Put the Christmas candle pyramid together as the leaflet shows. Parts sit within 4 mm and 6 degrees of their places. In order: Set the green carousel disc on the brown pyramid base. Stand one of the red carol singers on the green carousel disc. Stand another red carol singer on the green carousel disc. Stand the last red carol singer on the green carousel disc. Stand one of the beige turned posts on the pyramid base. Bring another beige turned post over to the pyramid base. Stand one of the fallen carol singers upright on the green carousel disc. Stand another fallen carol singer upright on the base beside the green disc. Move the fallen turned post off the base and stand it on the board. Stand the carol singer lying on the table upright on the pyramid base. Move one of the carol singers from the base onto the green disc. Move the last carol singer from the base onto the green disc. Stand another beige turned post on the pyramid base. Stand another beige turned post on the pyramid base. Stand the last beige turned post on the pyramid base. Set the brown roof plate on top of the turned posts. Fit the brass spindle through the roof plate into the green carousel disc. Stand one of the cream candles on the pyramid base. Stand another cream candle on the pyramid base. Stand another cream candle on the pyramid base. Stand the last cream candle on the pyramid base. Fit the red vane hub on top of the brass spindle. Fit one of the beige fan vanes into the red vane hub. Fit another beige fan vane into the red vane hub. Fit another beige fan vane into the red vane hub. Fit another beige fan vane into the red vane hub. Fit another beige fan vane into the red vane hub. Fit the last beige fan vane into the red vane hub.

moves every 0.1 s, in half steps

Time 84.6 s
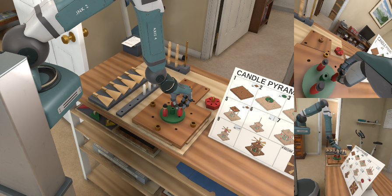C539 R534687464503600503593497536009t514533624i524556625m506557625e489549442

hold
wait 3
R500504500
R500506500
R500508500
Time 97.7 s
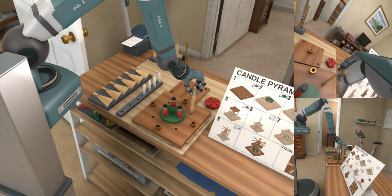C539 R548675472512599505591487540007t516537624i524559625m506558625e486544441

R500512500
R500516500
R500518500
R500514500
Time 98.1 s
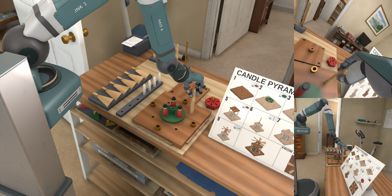C539 R548678472512599505591487540007t516537624i524559625m506558625e488547442

hold
R500502500
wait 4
Rt500507498i499497499m500497499
Rt500501500i500499500m500499500
Rt500498500i500502500m500502500
Rt500496500i500504500m500504500
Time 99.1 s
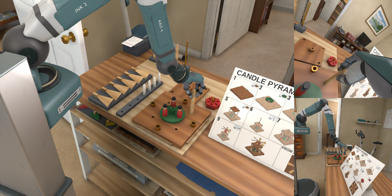C539 R548678472512599505591487540011t515535625i525561625m506560625e488547442

Rt500490500i500510500m500510500
Rt500489500i500510500m500510500
Rt500493500i500504500m500506500
Ri499500500m500501500
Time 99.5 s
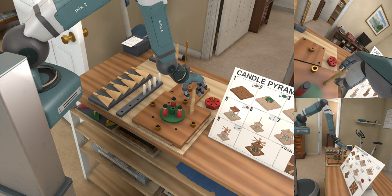C539 R548679472512599505591487540029t515525624i524569625m506569625e488548442

hold
hold
hold
hold
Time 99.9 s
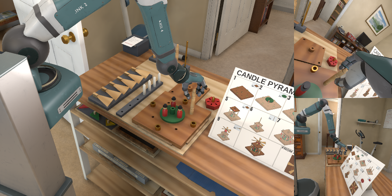C539 R548679472512599505591487540029t515525624i524568625m506568625e488548442

R500484500
R500468500
R497448500
R497434503
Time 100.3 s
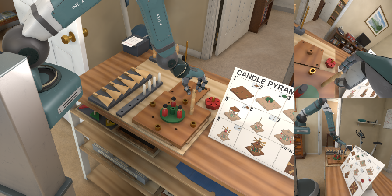C539 R547671472512599505591487540028t515525624i524568625m506568625e485543441

R496432524500496500500
R493438551500490500500
R488454582500484500500
R486466605500480500500
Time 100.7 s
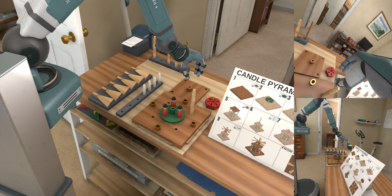C539 R546660484512599506587487547028t515525624i524568625m506568625e478535442

R484478614499480501500
R482484618500480500500
R481490619500480500500
R479494618500480500500
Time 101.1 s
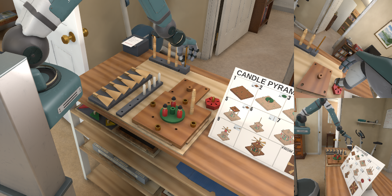C539 R543656507510599507580488559028t515525624i524568625m506568625e474537451

R479496618501482501500
R479498618503482500500
R479500618501484499500
R481504617500484500500
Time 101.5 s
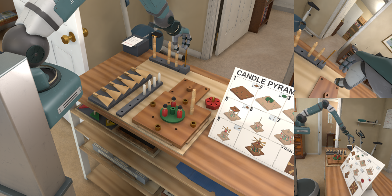C539 R539656531509599508572488569028t515525624i524568625m506568625e472543461

R481508617500484500500
R478510617501484499500
R478512617503486500500
R479514615503486500500
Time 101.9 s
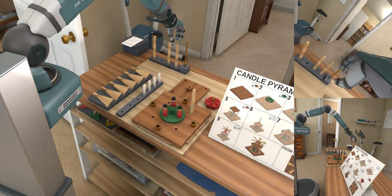C539 R535658555508599509564488576028t515525624i524568625m506568625e471554471

R481520614500488500500
R481528608500488500500
R483542591501490499500
R486556570501492499500
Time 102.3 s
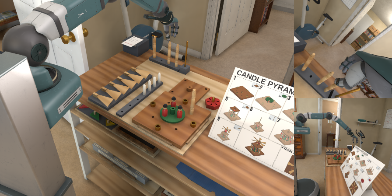C539 R531665576507599509557489581028t515525624i524568625m506568625e469573481

R494570538
R498578514
R500572500
R501560499
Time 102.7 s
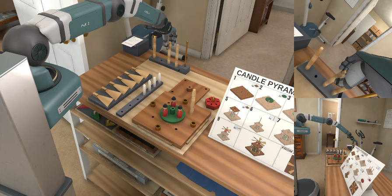C539 R531680579507599509556488582028t515525624i524568625m506568625e469591483

R501544499
R500532500
R500518500
R500508500
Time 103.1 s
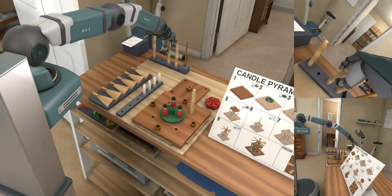C539 R531686579507599510556488582028t515525624i524568625m506568625e468599483

hold
hold
R500500500
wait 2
Rt500506500i500496500m500495500
hold
Ri500496500
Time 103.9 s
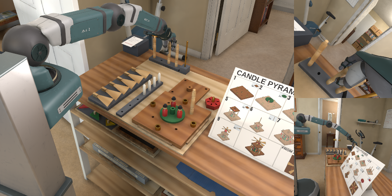C539 R531686579507599510556488582022t515529624i524565625m506565625e468599483

Rt500505500i500496500m500495500
Ri500496500m500495500
Rt500504500i500496500m500495500
Rt500505500i500496500m500495500
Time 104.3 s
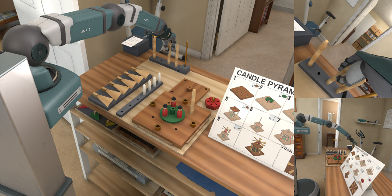C539 R531686579507599510556488582012t516533625i524561625m506560625e468599483

Rt499500500i500496500m500499500
Ri500495500m500501500
Rt500506498i500499499m500497498
Rt501513497i499498499m500495498
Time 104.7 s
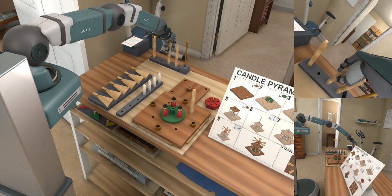C539 R531686579507599510556488582011t515533625i524558626m506559625e468599483

Rt502511497i499499499
Rt501510497i499497499
Ri499495498m499494498
hold
